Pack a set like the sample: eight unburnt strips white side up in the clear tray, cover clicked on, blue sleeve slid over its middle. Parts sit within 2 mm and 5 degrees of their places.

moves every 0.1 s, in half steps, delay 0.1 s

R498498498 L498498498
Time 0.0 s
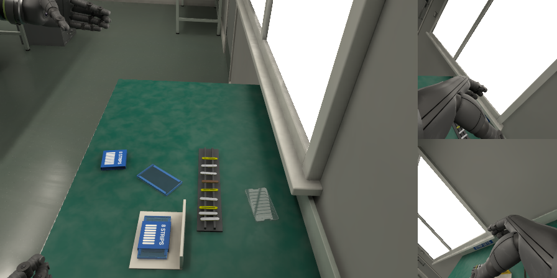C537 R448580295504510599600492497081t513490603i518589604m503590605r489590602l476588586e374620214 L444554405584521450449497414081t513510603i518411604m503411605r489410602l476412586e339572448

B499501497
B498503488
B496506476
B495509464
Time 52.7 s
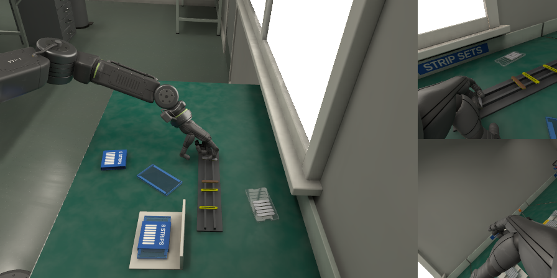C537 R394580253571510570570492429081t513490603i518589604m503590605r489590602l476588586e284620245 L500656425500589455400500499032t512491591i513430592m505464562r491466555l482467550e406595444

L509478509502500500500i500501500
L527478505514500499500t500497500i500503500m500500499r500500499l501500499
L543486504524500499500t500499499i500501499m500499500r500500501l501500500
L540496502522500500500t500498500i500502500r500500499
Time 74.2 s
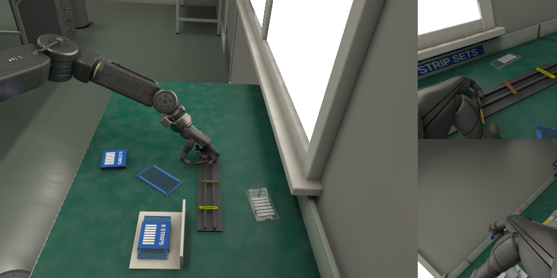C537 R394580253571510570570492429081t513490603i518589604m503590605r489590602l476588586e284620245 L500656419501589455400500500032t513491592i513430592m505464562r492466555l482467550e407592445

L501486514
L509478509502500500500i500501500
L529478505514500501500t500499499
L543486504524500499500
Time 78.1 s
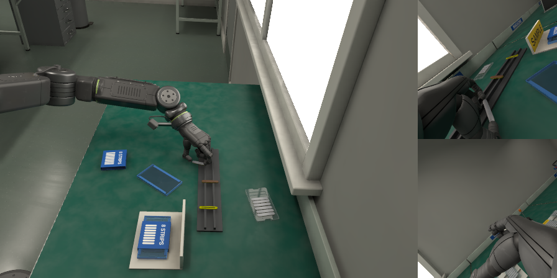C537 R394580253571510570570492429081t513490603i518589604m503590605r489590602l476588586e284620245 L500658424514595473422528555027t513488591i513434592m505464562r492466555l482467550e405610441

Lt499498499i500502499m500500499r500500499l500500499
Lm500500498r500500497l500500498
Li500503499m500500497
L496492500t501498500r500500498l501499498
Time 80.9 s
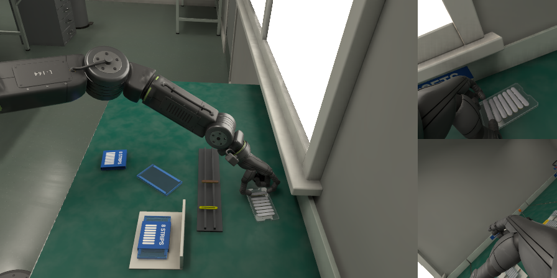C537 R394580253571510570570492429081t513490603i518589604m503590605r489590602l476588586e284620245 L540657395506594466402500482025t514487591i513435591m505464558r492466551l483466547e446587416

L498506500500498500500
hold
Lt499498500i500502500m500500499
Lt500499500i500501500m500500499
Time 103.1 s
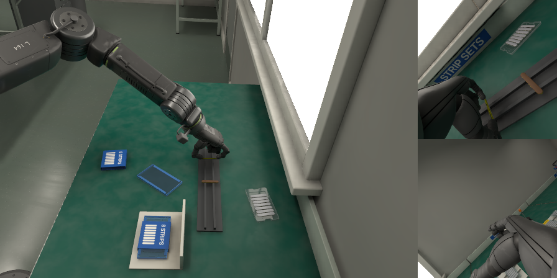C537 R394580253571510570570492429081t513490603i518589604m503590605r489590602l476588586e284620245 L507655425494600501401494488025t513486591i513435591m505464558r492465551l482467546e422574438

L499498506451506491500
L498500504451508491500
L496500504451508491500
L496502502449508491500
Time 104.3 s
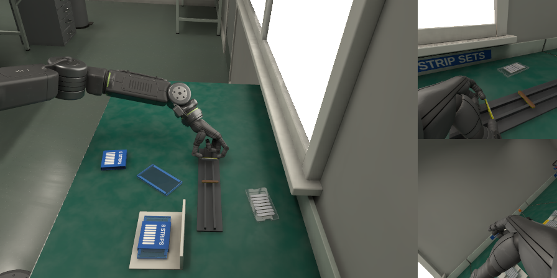C537 R394580253571510570570492429081t513490603i518589604m503590605r489590602l476588586e284620245 L508655424500580440400500500025t513486591i513435591m505464558r492465551l482467546e413603440

L496500498
L496504498
L496506500
L498506500
L498504500
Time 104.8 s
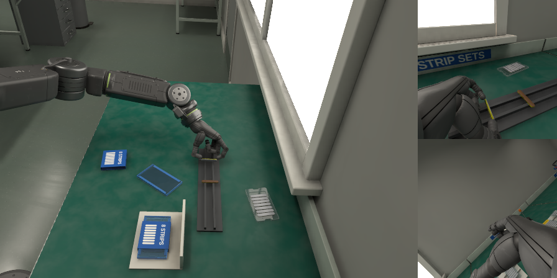C537 R394580253571510570570492429081t513490603i518589604m503590605r489590602l476588586e284620245 L507655424500580440400500500025t513486591i513435591m505464558r492465551l482467546e413604440

Li500502500
Lt500499500i500501500
Lt500501500i500499500
Lt499504500i499496500m500500501r500500501l500500501
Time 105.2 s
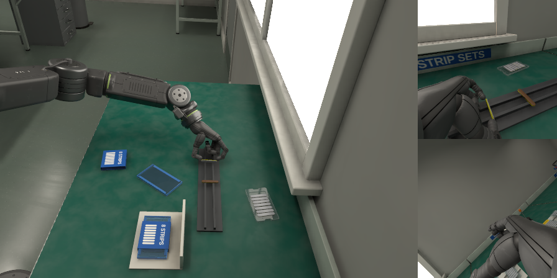C537 R394580253571510570570492429081t513490603i518589604m503590605r489590602l476588586e284620245 L507656424500580440400500500024t513486590i513435591m505464558r492465551l482467546e413604439

Lt500505501i500495501m500500503r500500502
Lt500504501i500496501m500500504r500501503l500501502
Ll500501502
hold
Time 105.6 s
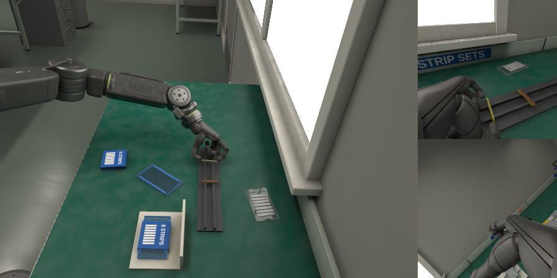C537 R394580253571510570570492429081t513490603i518589604m503590605r489590602l476588586e284620245 L507656424500580440400500500031t513490591i513431592m505464560r492466553l482467547e413604439

L498498498m500500501r500500502l500500501
L497496488504498500500l500500501
L498496478508498499500
L497496472512500499500
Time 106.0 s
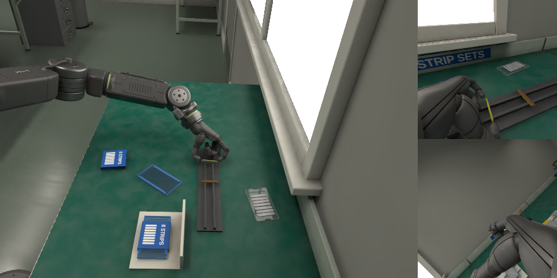C537 R394580253571510570570492429081t513490603i518589604m503590605r489590602l476588586e284620245 L507656423500581441400500499032t513491592i513430592m505464562r492466555l482468549e413604439

L495496472514500501500
L490498479516500500500
L480498486518500500500
L471498493516500498500
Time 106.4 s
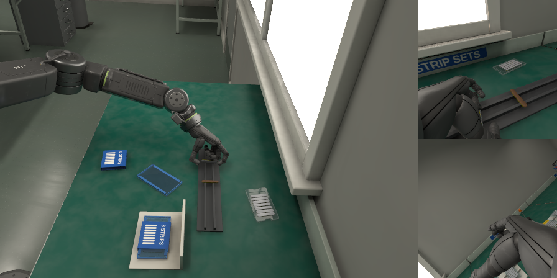C537 R394580253571510570570492429081t513490603i518589604m503590605r489590602l476588586e284620245 L507656419500585448400500499032t513491592i513430592m505464562r492466556l482468550e412600441

L464496500514500499500
L465498508
L469498515
L480500520
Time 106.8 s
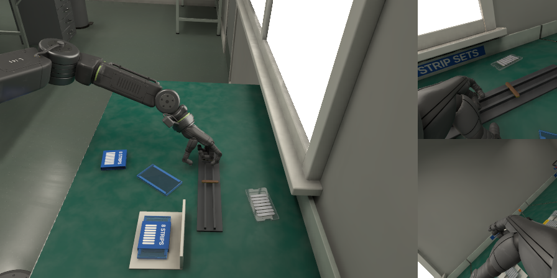C537 R394580253571510570570492429081t513490603i518589604m503590605r489590602l476588586e284620245 L502656419501589454400501499032t513491592i513430592m505464562r492466556l482468550e408594444

L488498521
L496498521
L498496518
L501486514
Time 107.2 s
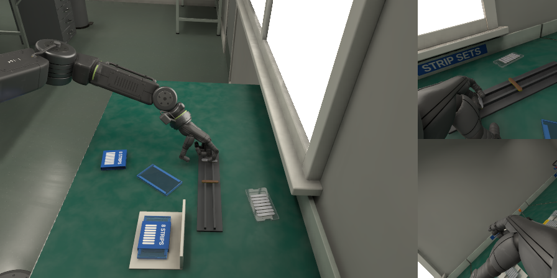C537 R394580253571510570570492429081t513490603i518589604m503590605r489590602l476588586e284620245 L500656423501589455400501499032t513491592i513430592m505464562r492466556l482468550e406595445

L509478509502500500500
L527478505514500501500t500497500i500503500m500500499r500500499
L545486503524500501500t500499499i500501499m500499500r499500500
L540496502522500502500t500498500i500502500r500500499
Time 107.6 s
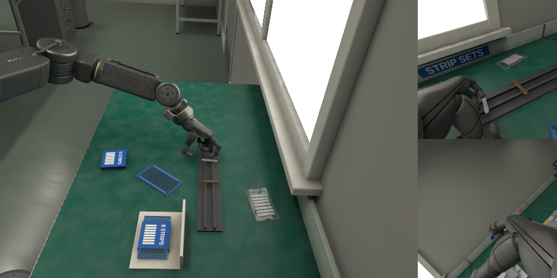C537 R394579253571510570570492429081t513490603i518589604m503590605r489590602l476588586e284620245 L503653425501591458400500499030t513490592i513431592m505464562r492466555l482468550e407594444

L526504499514500501500t500501500i500499500m500500501r500500501
L508506501t500501500
hold
hold
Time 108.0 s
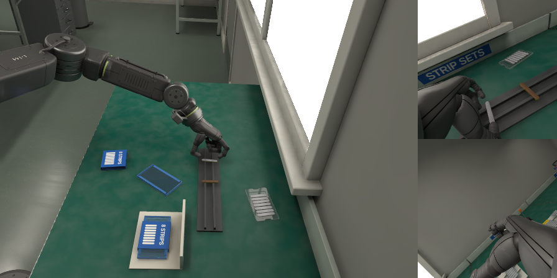C537 R394580253571510570570492429081t513490603i518589604m503590605r489590602l476588586e284620245 L507654425500594465400500499031t513490591i513431592m505463563r492466556l482468550e413590442

hold
hold
L500504498500510500500
L500508498500518498500
L500512500500520498500
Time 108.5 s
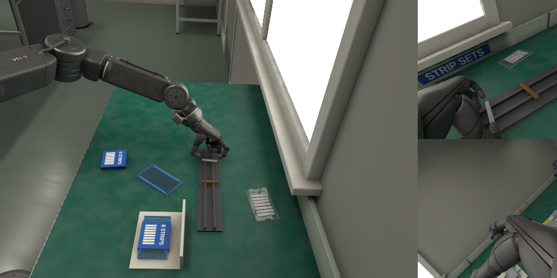C537 R394580253571510570570492429081t513490603i518589604m503590605r489590602l476588586e284620245 L507655425499594466400500502031t513490591i513431592m505463563r492466556l482468550e413591442

L500512500502514500500
L498508500
hold
hold
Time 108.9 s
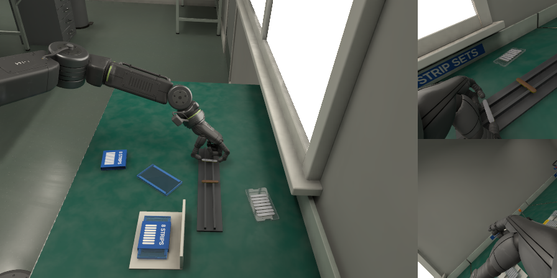C537 R394580253571510570570492429081t513490603i518589604m503590605r489590602l476588586e284620245 L508657425497594466400500509031t513490591i513431592m505463563r492466556l482468550e415595441

hold
Lt500496500i500504500
hold
Li500505500
Lt501496500i501504500
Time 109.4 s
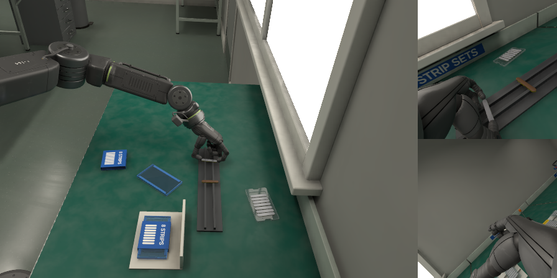C537 R394580253571510570570492429081t513490603i518589604m503590605r489590602l476588586e284620245 L508657425497594466400500509026t513487591i513434592m505463563r492466556l482468550e415595441

Lt500498499i500502499m500500499r500500499
Lm500500497r500500498l501499498
L498496500r500500497
L498488500t500497499i500503499m500500497
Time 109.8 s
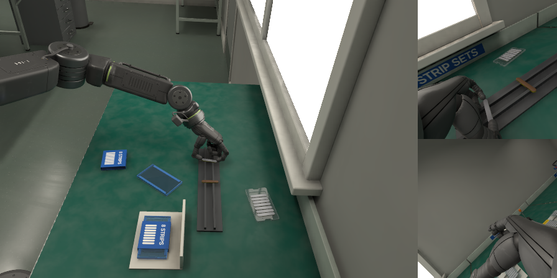C537 R394580253571510570570492429081t513490603i518589604m503590605r489590602l476588586e284620245 L508657425497594466400500509025t513487591i513435591m505463561r492466555l482467548e415595441

L513478487500496500500r500500498l500500498
L540468464500490500500
L568470439500484498500
L586480423500478498500t500498500m500500499r500499499
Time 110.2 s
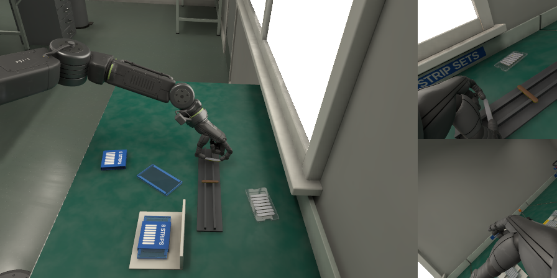C537 R394579253571510570570492429081t513490603i518589604m503590605r489590602l476588586e284620245 L511654422498594466400500506025t513487591i513435591m505463559r492466552l482467546e417593440

L596492416500476498500
L597500411500474500500
L595510414500474500500
L590520418500476498500
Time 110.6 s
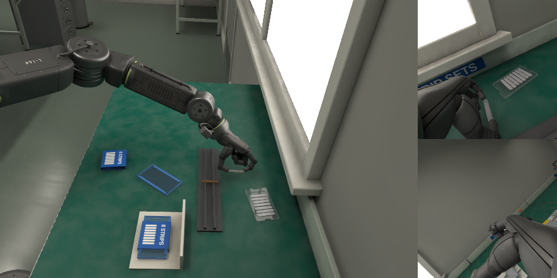C537 R394580253571510570570492429081t513490603i518589604m503590605r489590602l476588586e284620245 L527653408502594466400500493025t513487591i513435591m505463558r492466551l482467546e431588432

L571524434500480498500
L546522459
L520514482
L504508498
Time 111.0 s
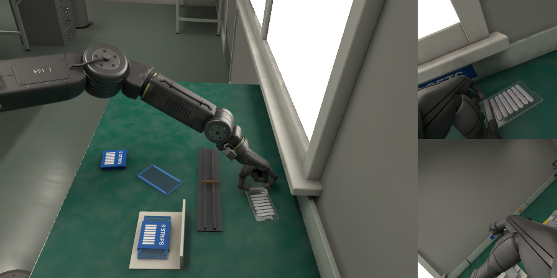C537 R394580252571510570570492429081t513490603i518589604m503590605r489590602l476588586e284620245 L539657398505594466402500483025t513487591i513435591m505463558r492466551l482467546e444586418

hold
hold
hold
hold
L498500498500488500500
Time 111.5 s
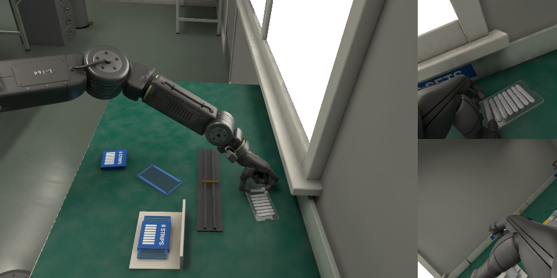C537 R394580253571510570570492429081t513490603i518589604m503590605r489590602l476588586e284620245 L539658397506594466402500482025t513487591i513435591m505463558r492466551l482467546e445587416

L498500498500480500500
L498502498500480498500
L498502498
L498502500
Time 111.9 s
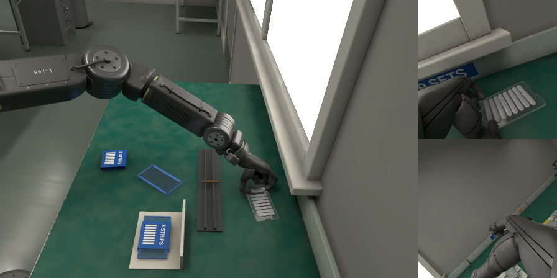C537 R394580253571510570570492429081t513490603i518589604m503590605r489590602l476588586e284620245 L539658397509594467403500474025t513487591i513435591m505463558r492466551l482467546e445586417

Li500502500
Lt500499500i500501500
Lt500501500i500499500
Lt499502500i500498500
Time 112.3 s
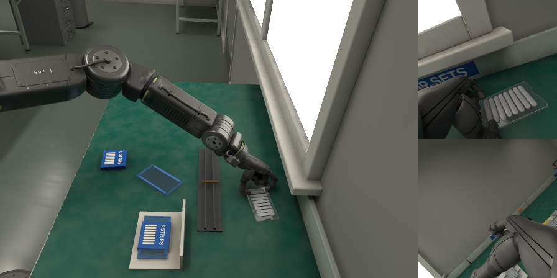C537 R394580253571510570570492429081t513490603i518589604m503590605r489590602l476588586e284620245 L539659397510594467404501473025t513487591i513435591m505463558r492466551l482467546e445586417

Lt500503500i500497500
Li500497500m500500502r500500502l500500501
Lm500500503r500501502l500500502
Lt500501500m500500504r500501502l500500502
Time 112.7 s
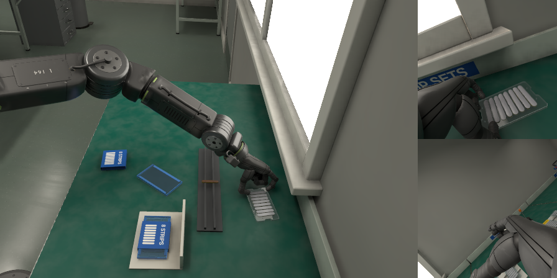C537 R394580253571510570570492429081t513490603i518589604m503590605r489590602l476588586e284620245 L539659397510594467404501473029t513489591i513432591m505463558r492466552l482467546e445586417

L496496500r500500502
L496488498l500500501
L496476500l500500501
L496470500l500500501
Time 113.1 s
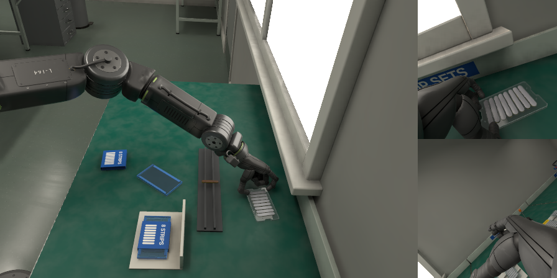C537 R394580253571510570570492429081t513490603i518589604m503590605r489590602l476588586e284620245 L539658397510594467404501473031t513490591i513431591m505463562r492466554l482467548e445586417

L498468500r500500501l500500501
L498476500
L498484500
hold
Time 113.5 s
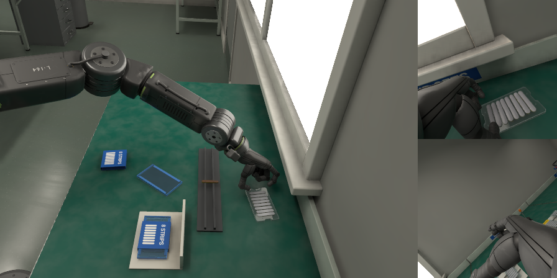C537 R394580253571510570570492429081t513490603i518589604m503590605r489590602l476588586e284620245 L539654397510594467404501473031t513490591i513431591m505463562r492466555l482467550e444586419

hold
hold
L484490502500496500500t500502502i500497503
L466484506498492500500t500508508i500491510
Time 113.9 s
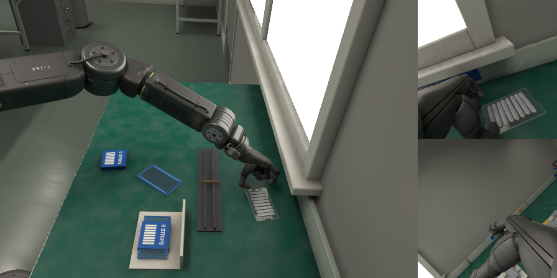C537 R394580253571510570570492429081t513490603i518589604m503590605r489590602l476588586e284620245 L539653397510594467404501473031t513490591i513431591m505463562r492466556l482467550e443586419

L435476511496482500500t500509509i500494509
L407470516496476498500i500495505e422492579
L385470518494470497500e406496584
L373476519494466497500e394504582
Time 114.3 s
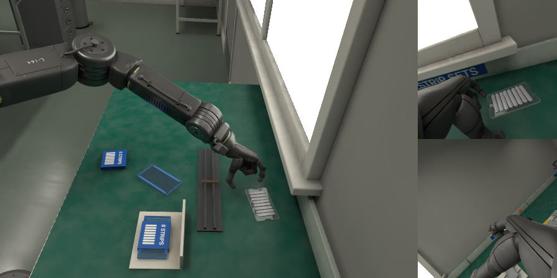C537 R394580253571510570570492429081t513490603i518589604m503590605r489590602l476588586e284620245 L529650399513594467407500463044t513499600i513422601m505463562r492466556l482467550e436584427

L369486520494464497500e397506569
L365494520494464497500e392508562
L365498520494464497500e395510551
L363502520492464497500e392516544
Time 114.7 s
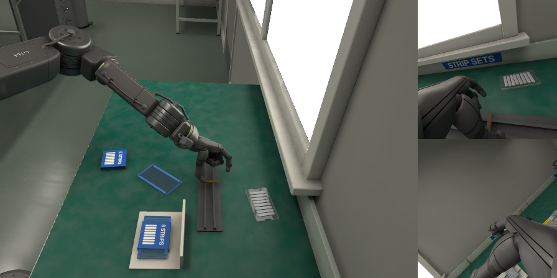C537 R394580253571510570570492429081t513490603i518589604m503590605r489590602l476588586e284620245 L508647403523592468417501445045t513500600i513422601m505463562r492466556l482467550e418585440

L363508520494464497500e393520535
L365514520494464497500e402508526
L373526519494466497500e423484518
L387534516494470499500e447462512
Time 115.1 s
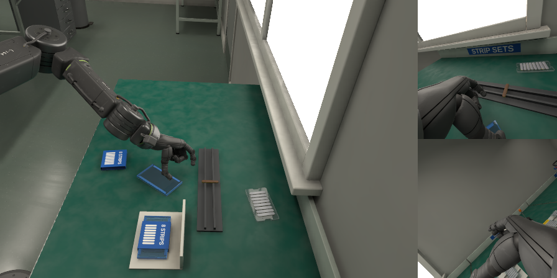C537 R394579253571510570570492429081t513490603i518589604m503590605r489590602l476588586e284620245 L487649406532590470430501429045t513500600i513422601m505463562r492466556l482467550e401588447

L421534512496480500500e478462504
L454524507498488500500e500468500
L482516504e510478499
Le516482496
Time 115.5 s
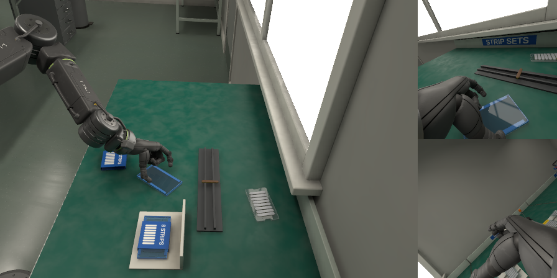C537 R394580253571510570570492429081t513490603i518589604m503590605r489590602l476588586e284620245 L474653408537589472439501421045t513500600i513422601m505463562r492466556l482467550e394583448

hold
hold
hold
hold
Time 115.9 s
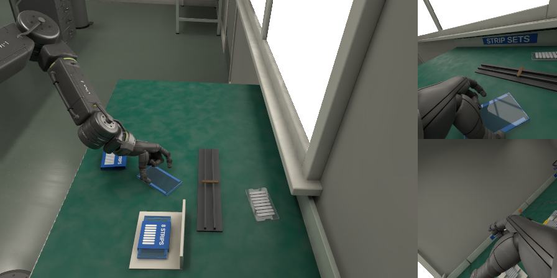C537 R394580253571510570570492429081t513490603i518589604m503590605r489590602l476588586e284620245 L474654408536589472439500421045t513500600i513422601m505463562r492466556l482467550e396580448

L498508498
L496518498
L496524498
L496524500
L498516500
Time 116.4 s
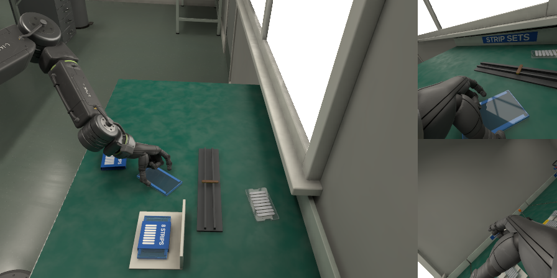C537 R394580253571510570570492429081t513490603i518589604m503590605r489590602l476588586e284620245 L474657408536589472439500421045t513500600i513422601m505463562r492466556l482467550e397582448

hold
hold
L500504500t498500500
Lt498495495i499506494
Lt498494494
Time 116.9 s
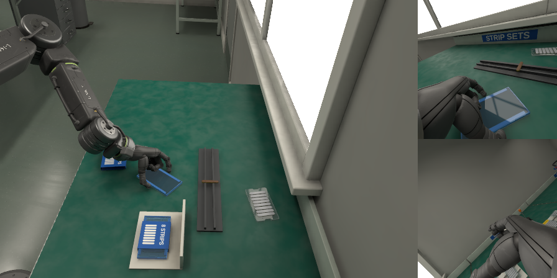C537 R393580253571510570570492429081t513490603i518589604m503590605r489590602l476588586e284620245 L474658408536589472439500421045t514500600i513422601m505463562r492466556l482467550e397582448

Lt499494494i500505494
Lt500498501i501501501
Lt500497503i501505502m500500499r500500498l501500499
Lm500500497l500500498
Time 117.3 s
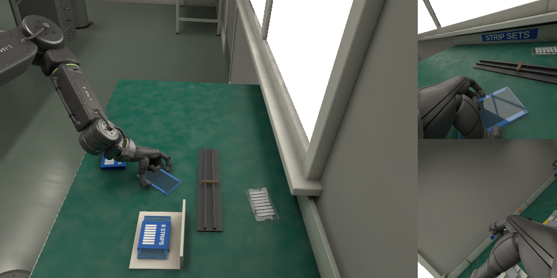C537 R394580253571510570570492429081t513490603i518589604m503590605r489590602l476588586e284620245 L474659408536589472439500421038t513495595i513426595m505463562r492466556l482467550e398583448

L498498500t500495500i500507499r500500497l500500498
L498494500m500500497l500500498
L510482497500502502500m500500497r499500498l500500498
L527466493500508500500r499500498
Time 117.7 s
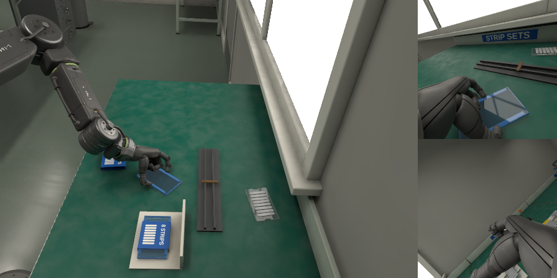C537 R394580253571510570570492429081t513490603i518589604m503590605r489590602l476588586e284620245 L474658408536589472439500421036t513494597i513428596m505463559r492466553l482467547e397583448

L557454486500518500500t499496499m500500498l500499498
L584454477500528500500t499495499i500505499r500499498
L608460471500534500500t500493499i501506499m500500498r500499498l501499498
L619470467500538500500r500499498
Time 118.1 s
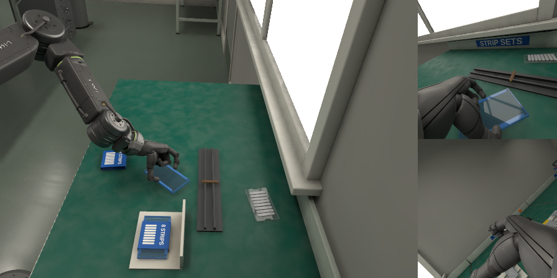C537 R394579253571510570570492429081t513490603i518589604m503590605r489590602l476588586e284620245 L481652406533589470433500426035t513493596i513429596m505463556r491466550l482466545e401579447

L625476467500540498500m500499498r500499498
L627482466500542498500i500506499l500499499
L629486466500542498500m500499498
L629490466500542498500
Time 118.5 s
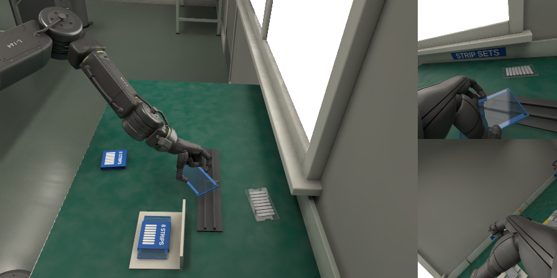C537 R394580253571510570570492429081t513490603i518589604m503590605r489590602l476588586e284620245 L502648400525590463418499443035t513493596i513429596m505462554r492465548l482465544e416575441

L627494466500540498500
L625498467500540498500e597514423
L621508469500538498500
L618520472500536496500
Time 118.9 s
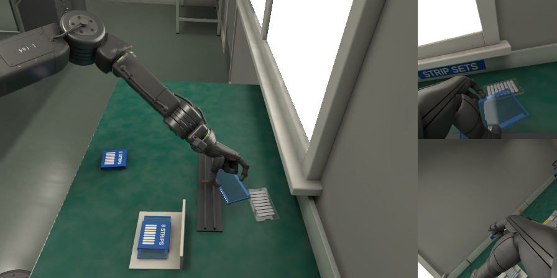C537 R394580253571510570570492429081t513490603i518589604m503590605r489590602l476588586e284620245 L522648394514590458407498464035t513493596i513429596m505462552r491464548l482465543e432574430

L598524476500530496500
L565520483499520494500
L531510493
L508504499
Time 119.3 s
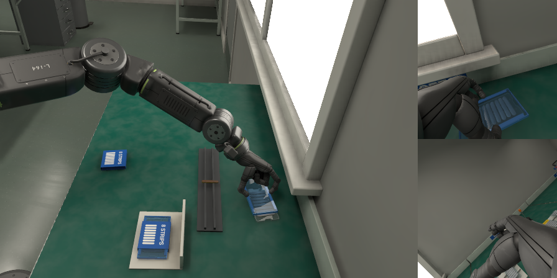C537 R394580253571510570570492429081t513490603i518589604m503590605r489590602l476588586e284620245 L539652389507589455402499482035t513493596i513429596m505462552r491464548l482465543e445584417

L500502502
hold
L498500500
hold
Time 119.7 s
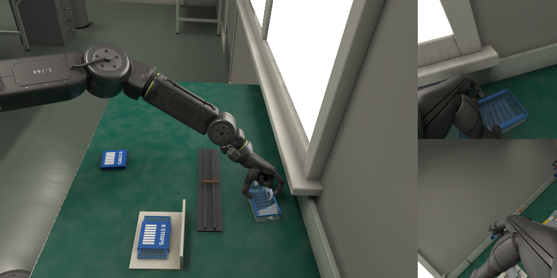C537 R394579253571510570570492429081t513490603i518589604m503590605r489590602l476588586e284620245 L541653389508589455401500483035t513493596i513429596m505462552r491464548l482465543e446585415

hold
hold
L498502500498498502500t501492499i501508498r500499499
L498508500496498502500t501486498i501513497m500500501
L498512498494498505500t501485498i501514497
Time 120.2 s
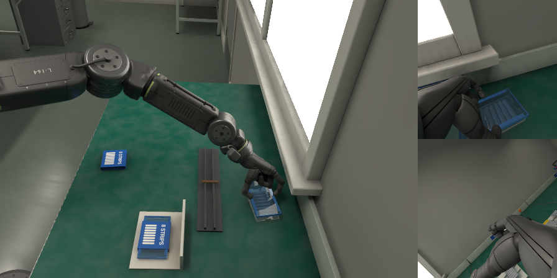C537 R394580253571510570570492429081t513490603i518589604m503590605r489590602l476588586e284620245 L541653389508589455401500483035t513493596i513429596m505462552r492464548l482465543e446585415

L496512500494498505500
L496512500i502514497
L496510500m500500499
L498508500
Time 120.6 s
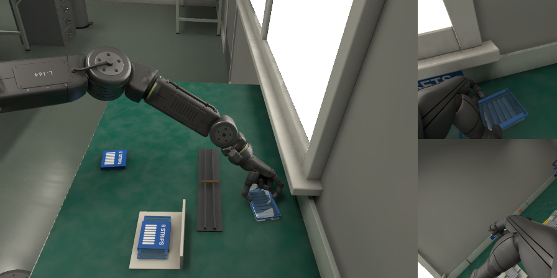C537 R394580253571510570570492429081t513490603i518589604m503590605r489590602l476588586e284620245 L541655389506588453402497482035t513493596i512429596m505462553r492464547l482465543e447586414

L498506500
L498510500
L498514500
L498518500
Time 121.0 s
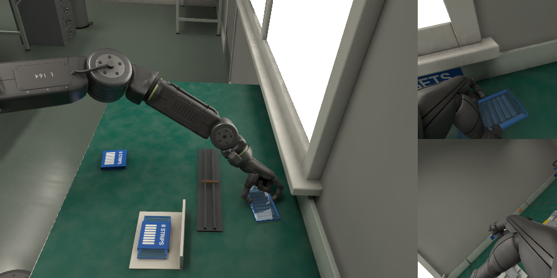C537 R394580253571510570570492429081t513490603i518589604m503590605r489590602l476588586e284620245 L541657389506588453402497482035t513493596i513429596m505462552r492464547l482465543e448587413

L498522500
L498528498
L498530498
L498528498
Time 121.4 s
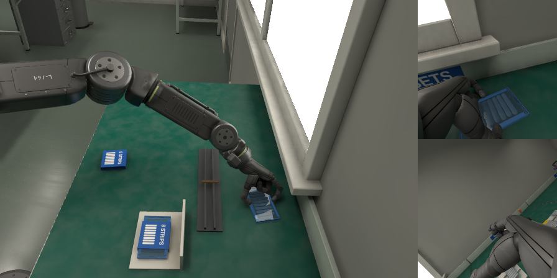C537 R393579252571510570570492429081t513490603i518589604m503590605r489590602l476588586e284620245 L541658389507588452402498481036t515493595i514429595m505462552r492464547l482465543e448588411

hold
L500512496
L500498496
L500486496
